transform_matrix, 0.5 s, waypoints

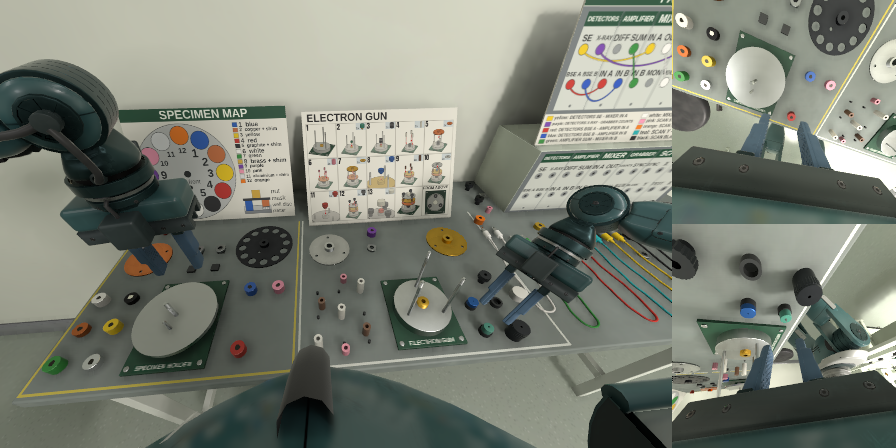R 294 -310 76, -29 54 -79, -88 -47 0, 32. L 345 201 195, 0 -1 -100, 15 -99 1, 40. Base. Camera 112 -7 466, 73 -6 -68, -9 -100 0
right matrix: 0.377 -0.881 -0.286 0.294 -0.699 -0.473 0.536 -0.310 -0.608 -0.002 -0.794 0.076; gripper: 0.032
left matrix: 0.989 0.151 0.003 0.345 0.151 -0.989 -0.005 0.201 0.002 0.006 -1.000 0.195; gripper: 0.040
base: 0.000 0.000 0.000

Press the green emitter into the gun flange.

right matrix: 0.302 -0.919 -0.254 0.294 -0.694 -0.395 0.602 -0.310 -0.654 -0.006 -0.757 0.056
left matrix: 0.989 0.150 0.003 0.345 0.150 -0.989 -0.005 0.201 0.002 0.005 -1.000 0.191
